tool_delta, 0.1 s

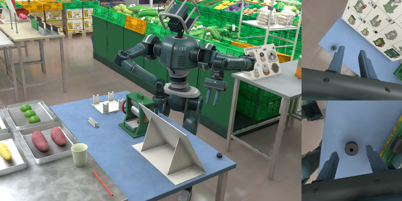R 84 967 2010, 0 100 0, -46 0 -89, 58. L 337 697 1596, -21 90 -38, -87 1 50, 31. Base. Camera 1861, 1 40 92, 100 -3 0

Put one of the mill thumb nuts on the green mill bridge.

R499499518500500500500 L500500500
